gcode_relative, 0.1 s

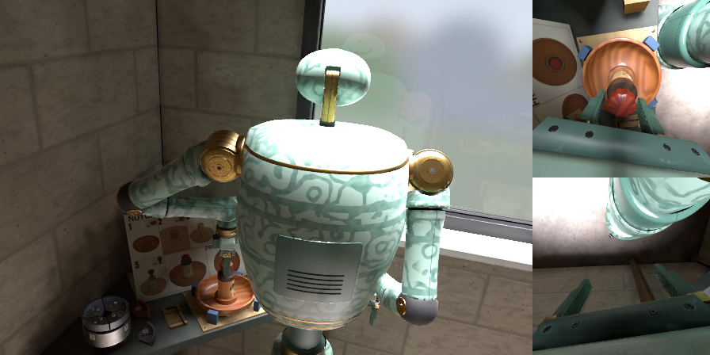R 178 -157 39, 0 1 -100, 0 100 1, 110. L 231 267 150, 0 0 -100, -97 -24 0, 54. Base. Camera -941 53 953, 92 8 -38, 11 -99 5

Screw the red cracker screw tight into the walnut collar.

T2 G91 G1 X0.0 Y-0.4 Z0.0 A0.0 B0.1 C1.0 S60.9
